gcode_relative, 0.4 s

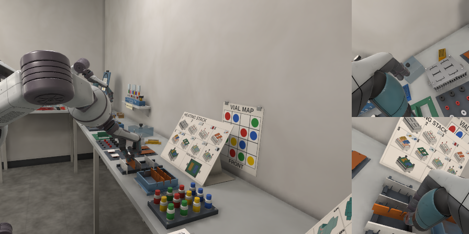R 699 -254 66, 13 0 -99, 96 -26 13, 0, tips 21 46 154, 25 63 154, 8 54 90. L 716 339 287, 0 0 -100, -100 0 0, 119, tips 22 14 152, 30 -130 154, 6 -130 154. Base. Camera 268 -1270 458, 55 82 -16, 84 -55 5

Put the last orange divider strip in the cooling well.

T1 G91 G1 X2.5 Y-68.9 Z22.4 A-1.9 B-0.1 C0.1 S0.0
T1 M100 (thumb) 0.8 0.1 0.2
T1 M100 (middle) 0.0 0.5 -5.0
